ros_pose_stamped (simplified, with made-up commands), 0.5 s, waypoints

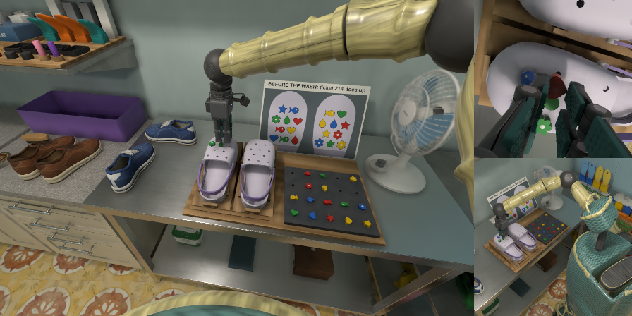R 654 304 185, 0 0 -100, -97 -23 0, 18. Base. Camera 127 33 615, 68 29 -67, 39 -92 0
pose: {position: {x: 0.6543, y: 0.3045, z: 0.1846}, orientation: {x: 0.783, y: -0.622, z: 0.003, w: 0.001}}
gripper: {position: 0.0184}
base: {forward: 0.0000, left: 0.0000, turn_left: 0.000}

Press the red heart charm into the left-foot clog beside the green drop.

pose: {position: {x: 0.6541, y: 0.3008, z: 0.1648}, orientation: {x: 0.783, y: -0.622, z: 0.002, w: 0.000}}
gripper: {position: 0.0127}
base: {forward: -0.0001, left: 0.0000, turn_left: 0.000}
